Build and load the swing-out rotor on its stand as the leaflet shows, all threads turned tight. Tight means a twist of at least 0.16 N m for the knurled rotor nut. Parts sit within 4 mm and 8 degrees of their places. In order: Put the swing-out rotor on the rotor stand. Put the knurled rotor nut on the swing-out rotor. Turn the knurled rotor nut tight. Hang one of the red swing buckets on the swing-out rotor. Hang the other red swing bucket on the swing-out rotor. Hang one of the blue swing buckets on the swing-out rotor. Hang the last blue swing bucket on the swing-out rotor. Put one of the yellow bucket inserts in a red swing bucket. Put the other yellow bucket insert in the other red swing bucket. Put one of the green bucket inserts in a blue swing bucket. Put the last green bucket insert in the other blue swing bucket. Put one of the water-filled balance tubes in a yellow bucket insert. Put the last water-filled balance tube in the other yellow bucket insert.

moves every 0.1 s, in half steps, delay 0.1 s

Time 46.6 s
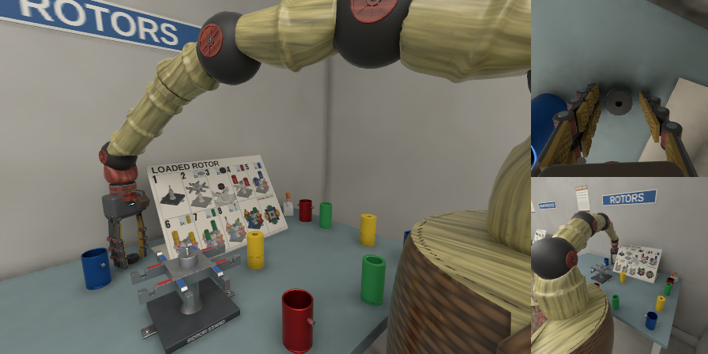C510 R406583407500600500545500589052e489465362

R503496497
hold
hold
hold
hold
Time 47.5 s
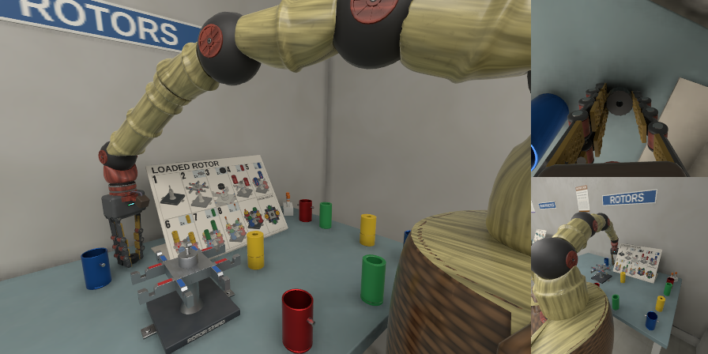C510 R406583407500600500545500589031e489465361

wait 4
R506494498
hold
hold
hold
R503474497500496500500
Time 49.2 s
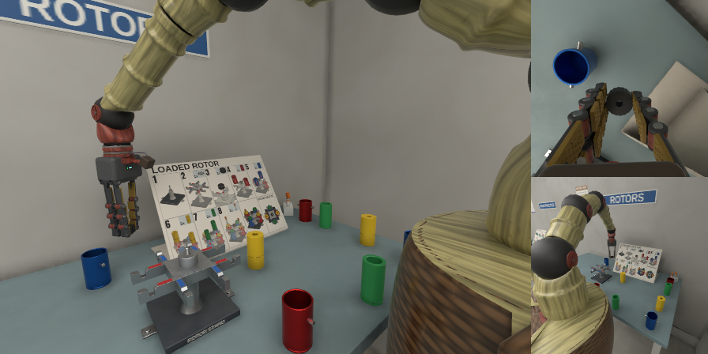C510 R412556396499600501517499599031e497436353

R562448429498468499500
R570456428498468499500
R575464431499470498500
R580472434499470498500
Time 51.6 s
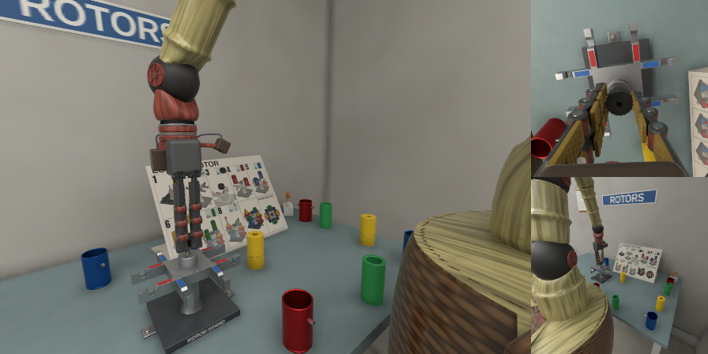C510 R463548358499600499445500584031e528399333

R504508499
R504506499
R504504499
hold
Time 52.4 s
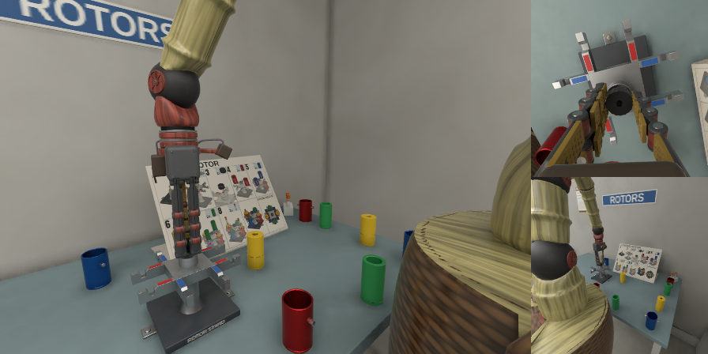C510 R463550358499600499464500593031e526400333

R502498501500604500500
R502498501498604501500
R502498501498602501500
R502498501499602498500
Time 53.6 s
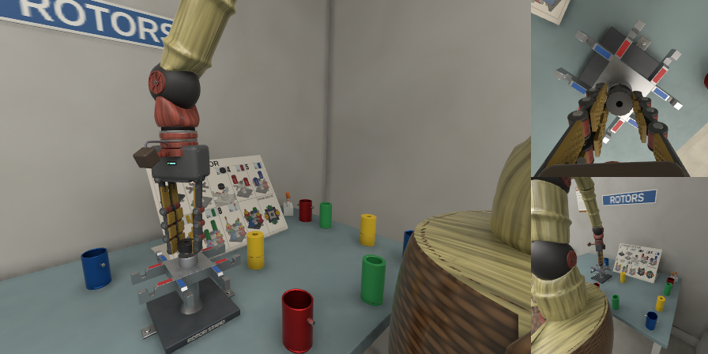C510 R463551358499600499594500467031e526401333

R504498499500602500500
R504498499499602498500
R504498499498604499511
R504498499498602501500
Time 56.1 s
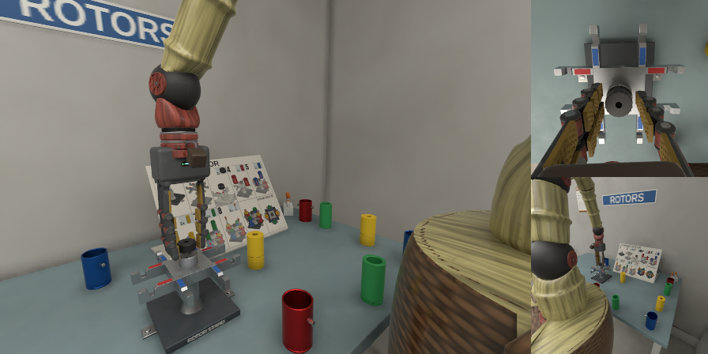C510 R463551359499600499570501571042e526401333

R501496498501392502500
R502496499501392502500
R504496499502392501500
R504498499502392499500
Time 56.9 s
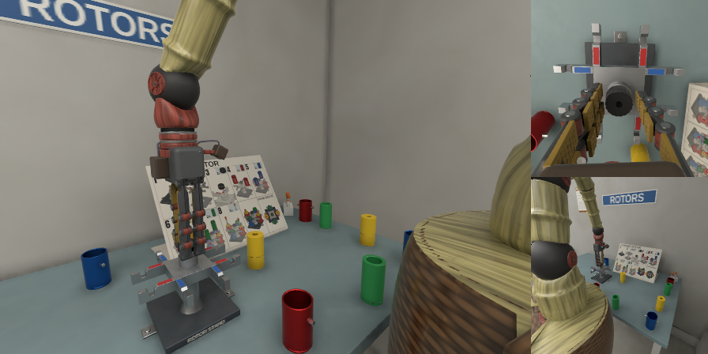C510 R463551358499600499426500567042e526401333

R504496499500392500500
R502496499500394500500
R502496499502392501500
R504496499502392501486
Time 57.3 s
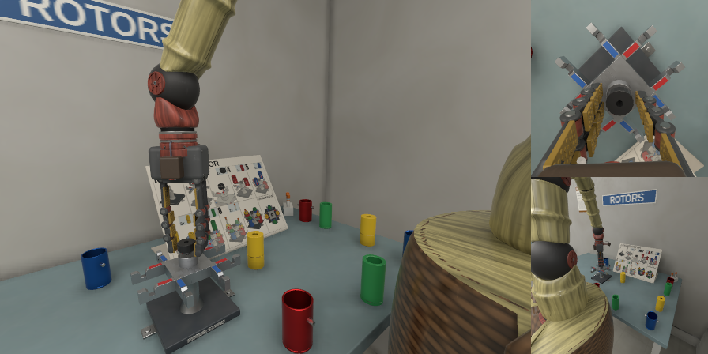C510 R463551359500600499400500494042e526401333

R504496499501392502500
R504498499500400500500
R502498499500436500500
hold
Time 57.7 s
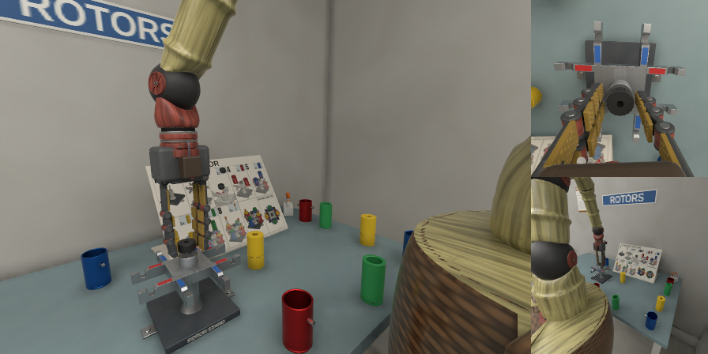C510 R463551359500600499431500427039e527401333

Re487494504
R504496499
hold
hold
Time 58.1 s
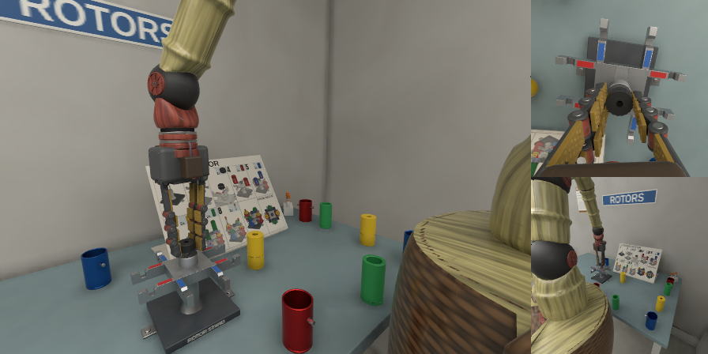C510 R463551358500600499434499425031e526401333

R504496499500544500500
R504496499500590500500
R504496499500608500500
R504496499498608501500
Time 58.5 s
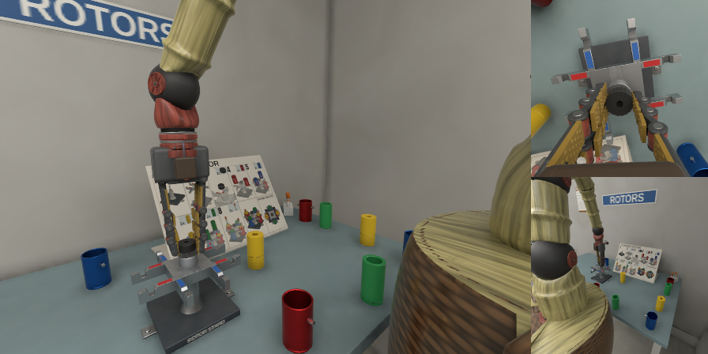C510 R463551358500600500409499458031e526401333

R502496499498608501500
R502496499499608498500
R502496499499608498500
R502496499498608501500
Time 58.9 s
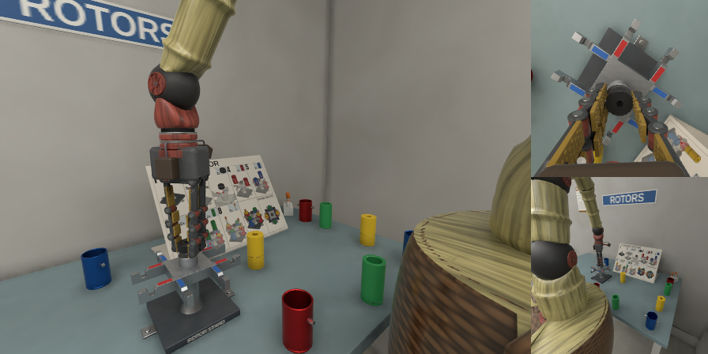C510 R463551358500600500407500536031e526401333

R502496499498608501500
R502496499498608501500
R502496499499608498500
R502496499498608499500
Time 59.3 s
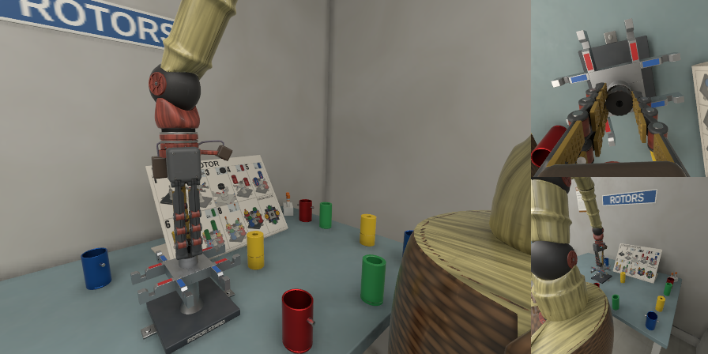C510 R463551358499600500462500592031e526401333

R502496501498608501500
R502496501500610500500
R502496501500608500500
R502496501498608501500
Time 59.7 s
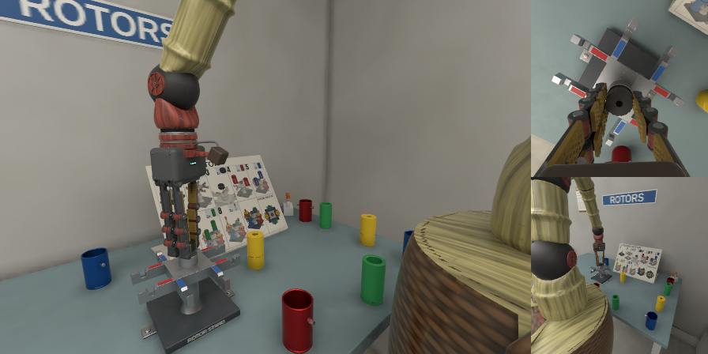C510 R463551358500600500541500591031e526401333

R502496501498608501500
R502496501500608500500
R502496501500608500500
R502496501500608500500
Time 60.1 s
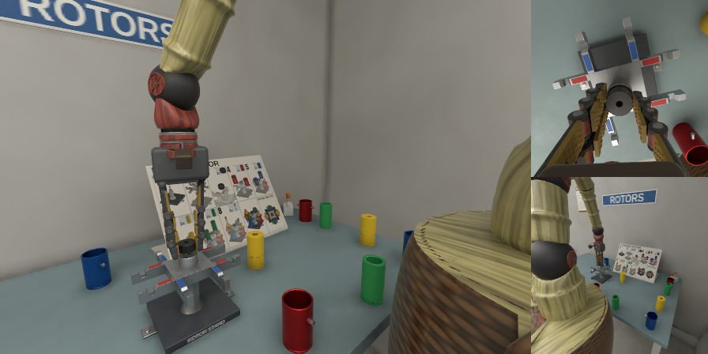C510 R463551358500600499594501534031e526401333

R502496501500608500500
R504496501500608500500
R504496501500610500500
R504496501500610500500
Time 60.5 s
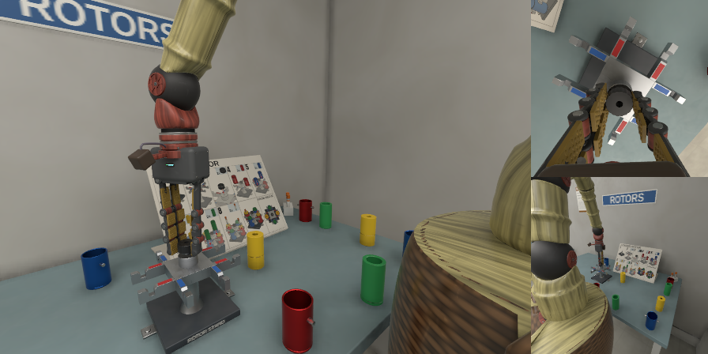C510 R463551358499600499590500456031e526401333

R504496501500608500500
R504496501498608499511
R504496501498608499500
R504496501499600498500
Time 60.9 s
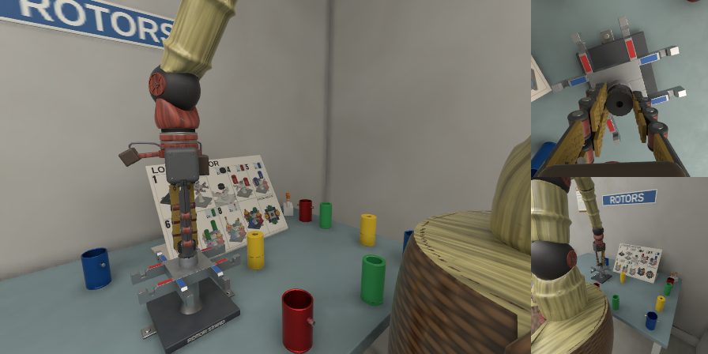C510 R463551358499600499530499405031e526401333

R504496499500564500500
hold
hold
hold
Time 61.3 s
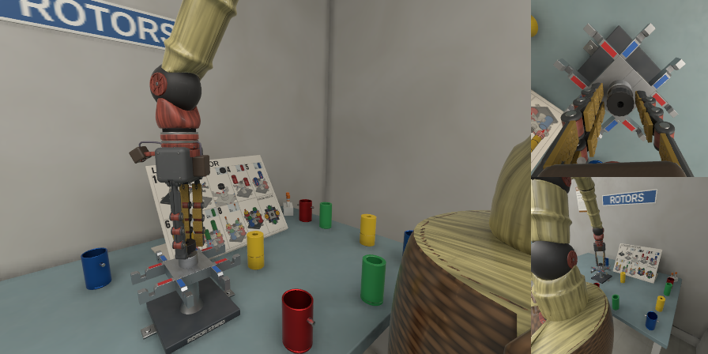C510 R463551359499600499492499400042e526401333

hold
hold
hold
R504496499502456499500
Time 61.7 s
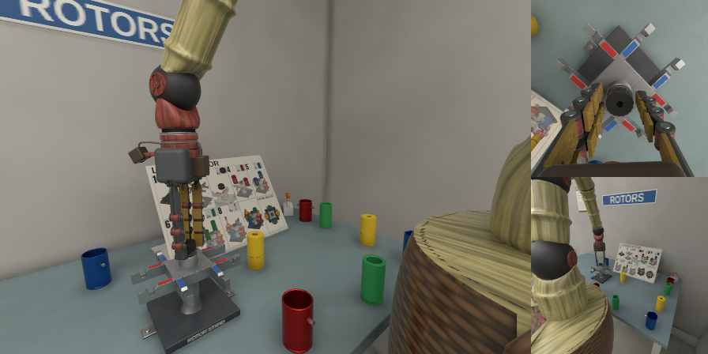C510 R463551358499600499492499400042e526401333

R504496501502412499500
R502496499501394502500
R502498499501392502500
R502496499502392501500
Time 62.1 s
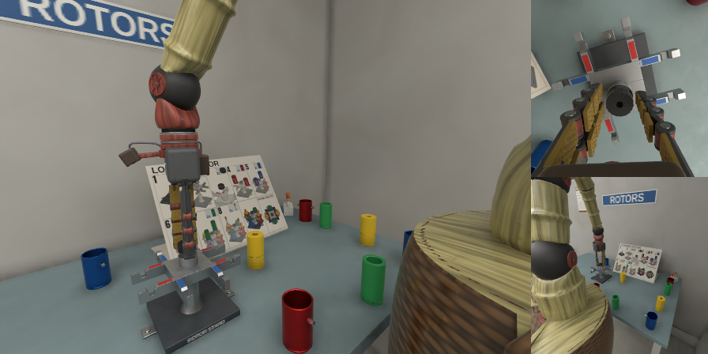C510 R463551359499600499551500414042e526401333

R502496499502392499500
R502496499500392500500
R504498499500392500500
R504496499501392502500
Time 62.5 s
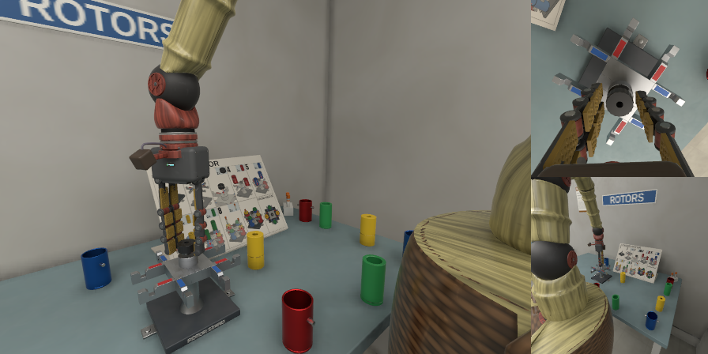C510 R463551359500600499598500478042e526401333

R502496499501392502500
R502496499502392501500
R502498499502392501500
R502496499502392499500
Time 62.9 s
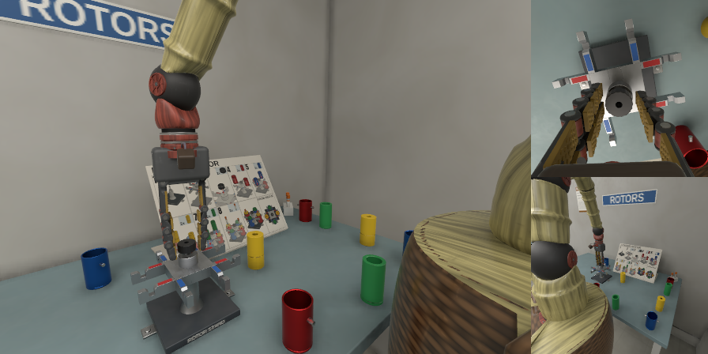C510 R463551359499600500583501555042e526401333

R502496499502392499500
R502496499501392502500
R503496497501392502500
R504496499502392499500
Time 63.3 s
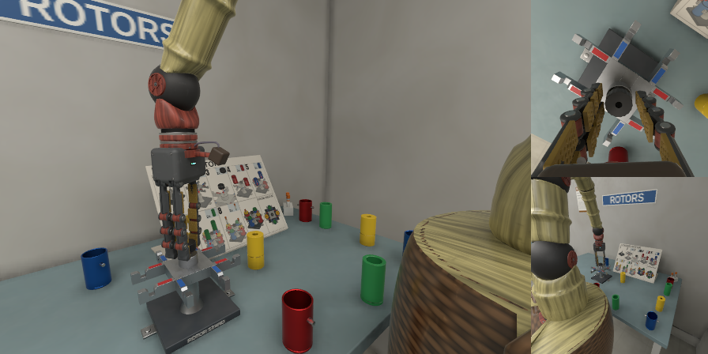C510 R463551359499600499518501598042e526401333

R504496499502392499500
R501498498501392502500
R501498498501392502500
R504496499502392501500
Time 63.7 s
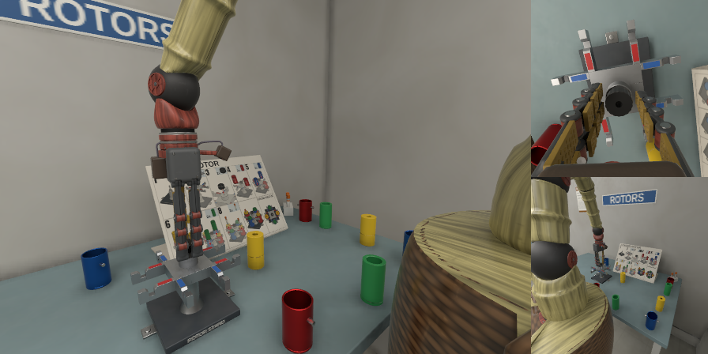C510 R462551358499600499441500581042e526401333

R504496499502392501500
R504496499500392500500
R504496499500392500500
R502496499502392501500
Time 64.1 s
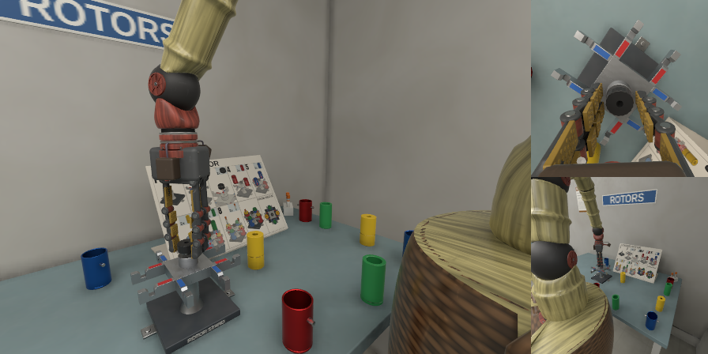C510 R463551358500600499401500513042e526402333

R504498499502394501486
R504496499501394502500
R504496499500400500500
R504496499500436500500
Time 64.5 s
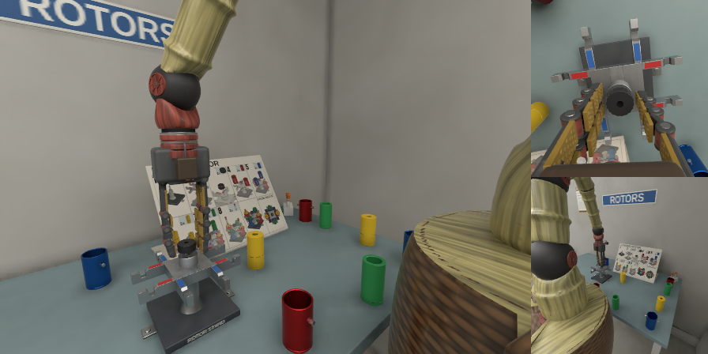C510 R463551359499600499421499439042e527402333

R503498497500476500500
hold
hold
hold
hold
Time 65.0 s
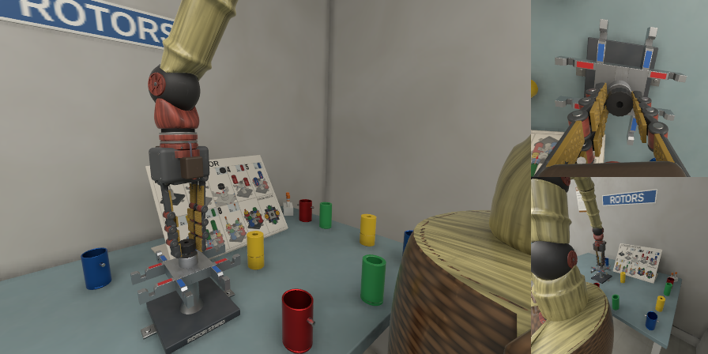C510 R463551358500600499434499425031e527402333

R502496499500546500500
R502496499500590500500
R502496499500606500500
R502496501500608500500
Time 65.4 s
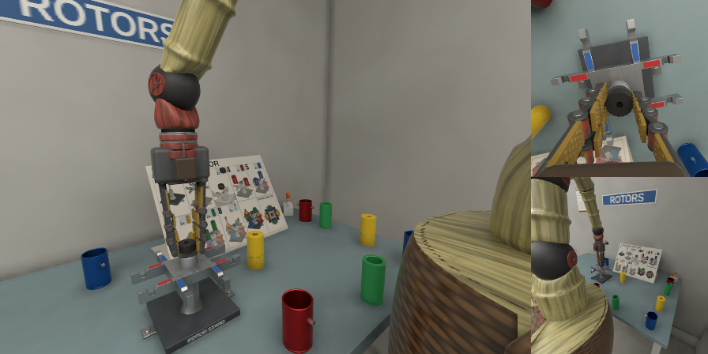C510 R463551358499600499409499459031e527402333

R502496501500608500500
R502496501498608501500
R502496501498608499500
R502496501498608499500
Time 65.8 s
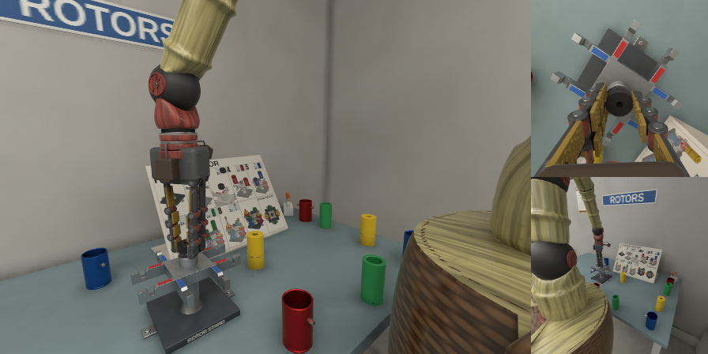C510 R463551358499600499407499537031e527402333

R502496501499608498500
R502496501500608500500
R502496501500608500500
R502496501500604500500
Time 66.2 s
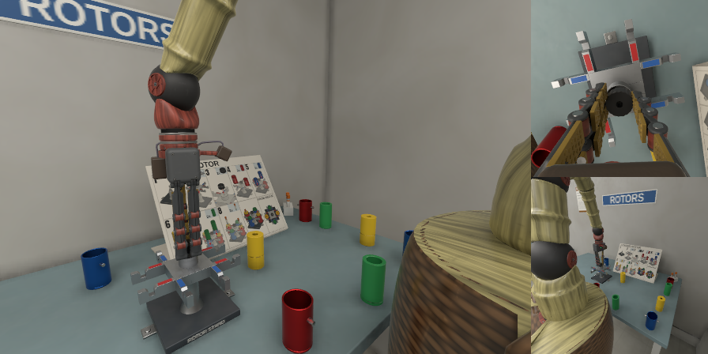C510 R463551358499600499462500593031e527402333

R502496501500580500500
R502496501500552500500
R502496501500538500500
R502496501500534500500
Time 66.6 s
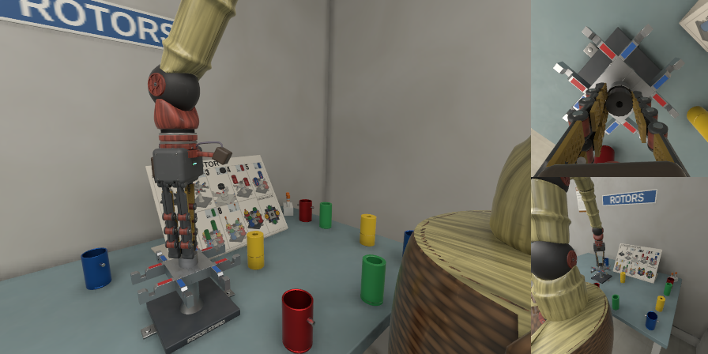C510 R463551358499600500514500599031e527402333

R502496501498534501500
R502496501498540501500
R502496501500566500500
R504496501500592500500
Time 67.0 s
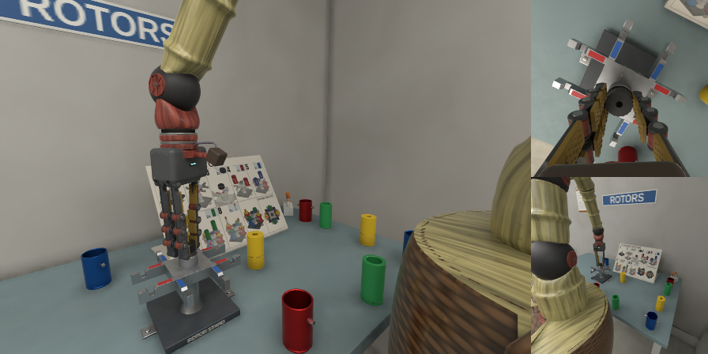C510 R463551358499600499543501590031e527402333

R504496501500606500500
R504496501499608498500
R504496501498608499500
R504496501498608501500
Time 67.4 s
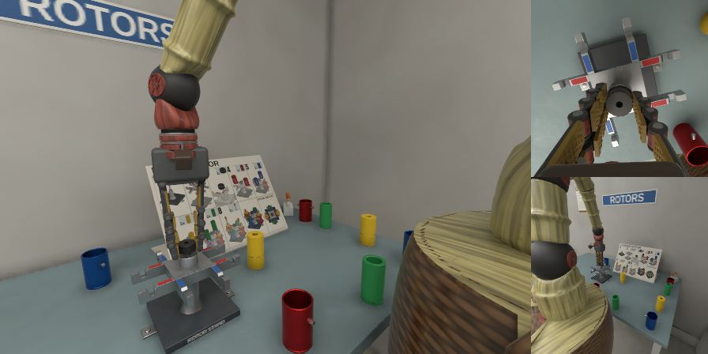C510 R463551359500600499594501534031e527402333

R504496501500608500500
R504496501499608498500
R504496499499608498500
R504496499500610500500
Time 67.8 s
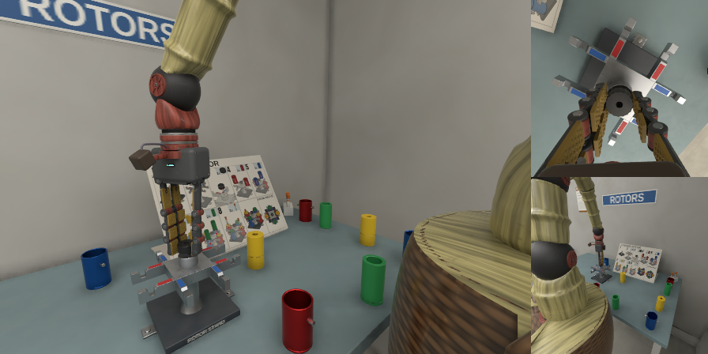C510 R463551359499600499590500456031e527402333

R504496499500610500500
R504496499499608498511
R504496499499608498500
R504498499500600500500
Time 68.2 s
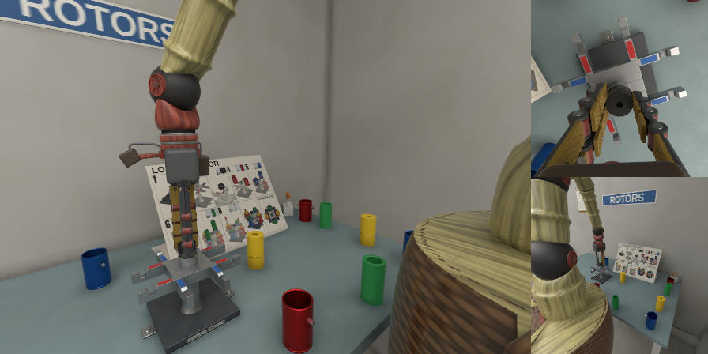C510 R463551358500600500530500404031e527402333

R504496499500564500500
R502496499
hold
hold
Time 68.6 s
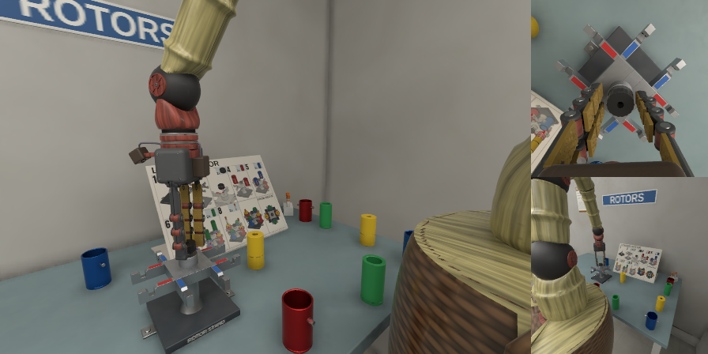C510 R463551359500600500491500400042e527402333

Re484492509
hold
hold
hold
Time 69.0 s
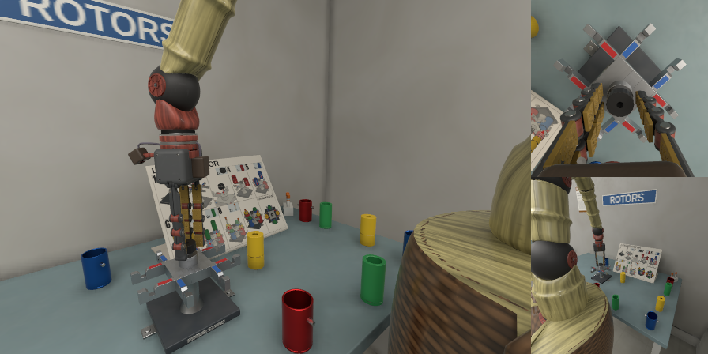C510 R463552359500600500492500400042e526401333

hold
R504496499500456500500
R502496499501410502500
R502496499501394502500
R504496499500392500500
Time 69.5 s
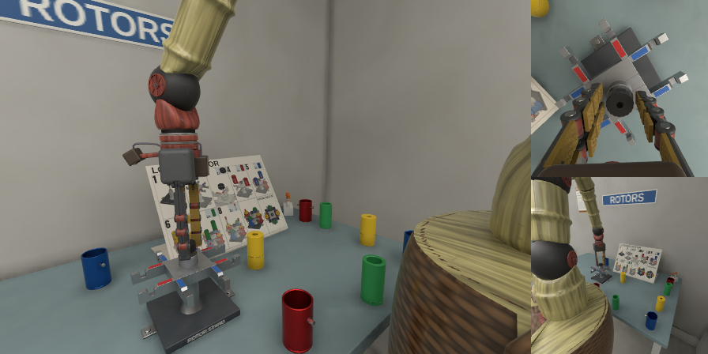C510 R463551359499600500524500403042e526401333

R502496499502392499500
R502498499501392502500
R502498499501392502500
R502496501501392502500
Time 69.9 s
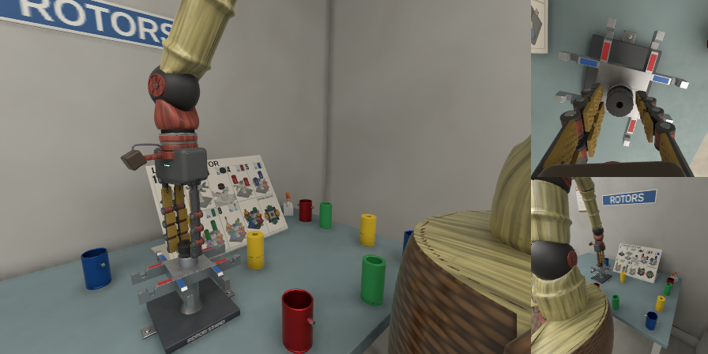C510 R463552359500600499586500450042e526401333

R502494499502392501500
R502496499502392499500
R503496497502392499500
R502498499500392500500
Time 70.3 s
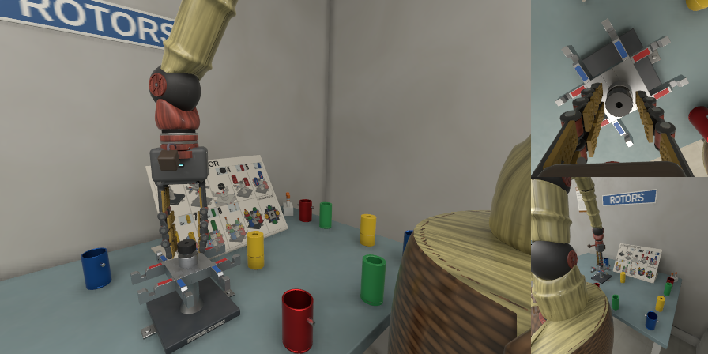C510 R463551359500600500596501528042e526401333

R502496499501392502500
R502496499501392502500
R504496499502392501500
R504496499502392501500
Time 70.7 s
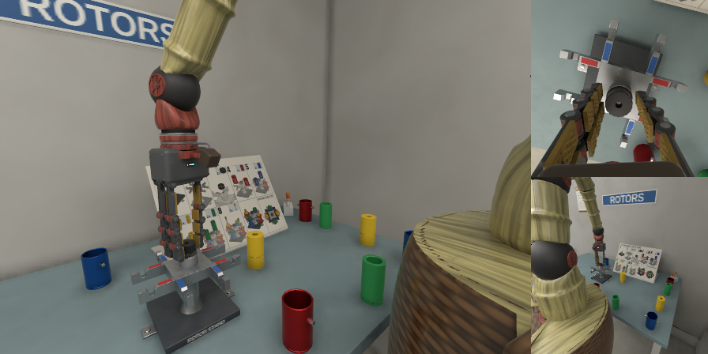C510 R463551359499600499546501589042e526401333

R501496498502390499500
R501496498500390500500
R502498499500392500500
R504498499501392502500
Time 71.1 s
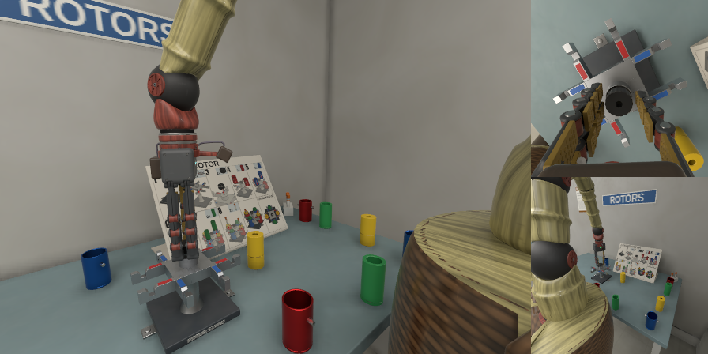C510 R463551358500600499467501594042e526401333

R504496499502392501500
R504496499502392501500
R503496497501392502500
R503496497501392502500
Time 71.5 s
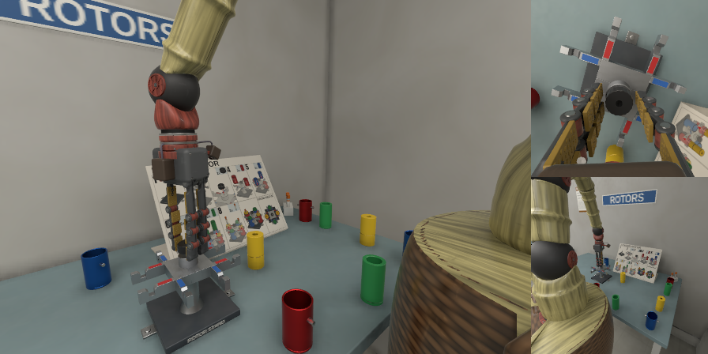C510 R463552359500600500409500542042e526401333

R502496499502392501500
R502496499502392501486
R504496499500392500500
R504496499500400500500
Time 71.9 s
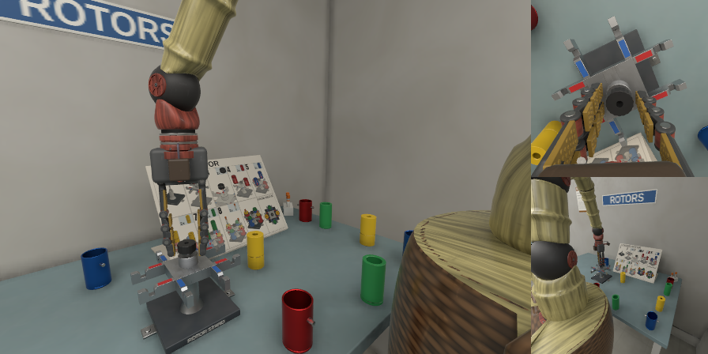C510 R463551358499600500407499463042e526401333

R504498499500436500500
hold
hold
R502496499
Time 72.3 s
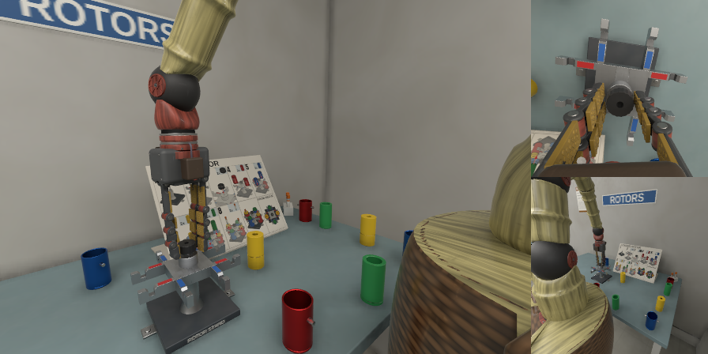C510 R463552358500600499435499424034e526402333

R502496499501500502500
hold
hold
hold
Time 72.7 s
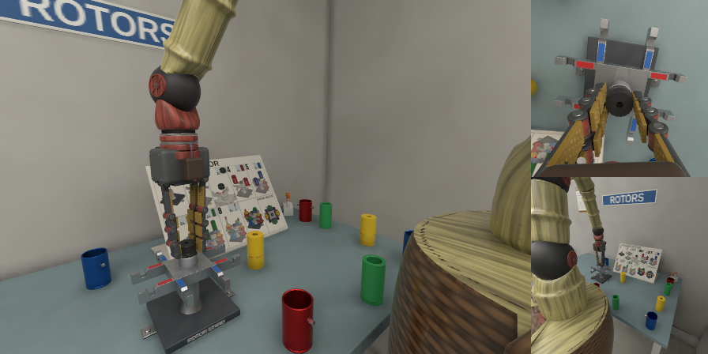C510 R463552358499600499435499424031e526402333

hold
R502496499500546500500
R502496499500590500500
R502496499500606500500
R502496499498608501500
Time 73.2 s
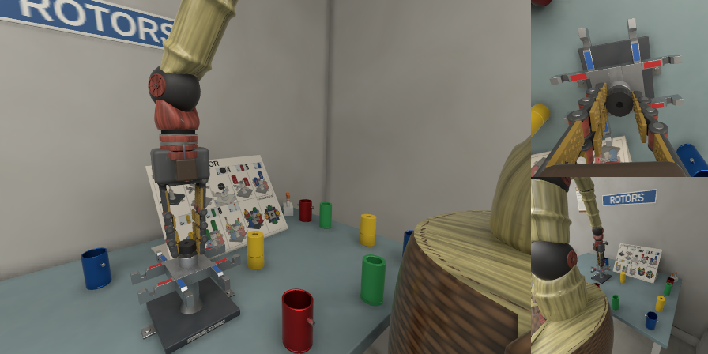C510 R463552358499600500410499457031e526402333

R502496501498610501500
R502496501498608499500
R502496499499608498500
R502496499500608500500
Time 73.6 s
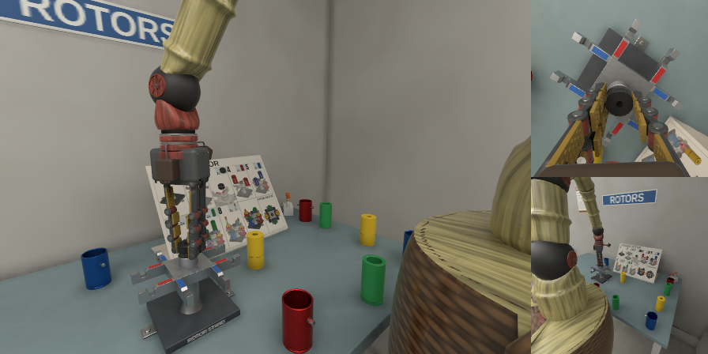C510 R463552358500600499407500536031e526402333

R502496499500608500500
R502496499498608501500
R502496501498608501500
R502496501498610501500
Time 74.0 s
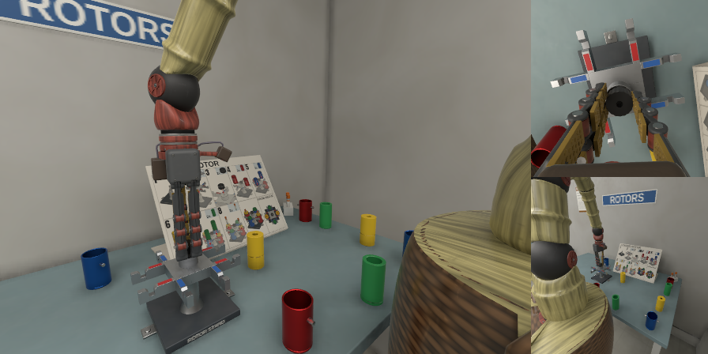C510 R463552358499600500461500592031e526402333

R502496501500610500500
R502496501500608500500
R502496501498608501500
R502496501498608501500
